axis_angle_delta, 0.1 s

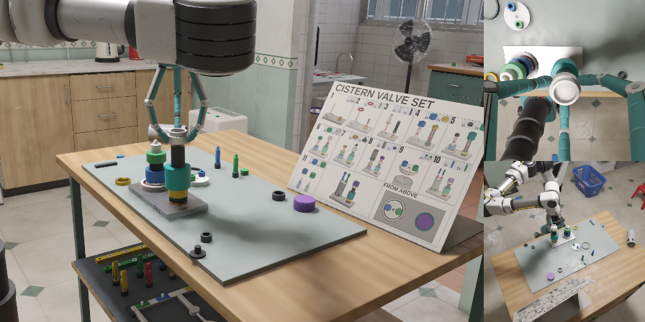R 369 -243 980, 0 1 -100, -60 -80 -1, 40, tips 0 -25 199, 23 14 199, -23 13 199. Base. Camera -203 -1025 1240, 66 68 -31, 72 -69 3

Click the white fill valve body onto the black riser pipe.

position: 0.0 0.0 -0.3; rotation: -0.71 -0.58 -0.40 0.1; gripper: 2.4; thumb: 0.0 3.0 -1.1; index: -3.9 -2.1 -1.8; middle: 4.0 -2.4 -1.8
base: 0.0 0.0 0.0
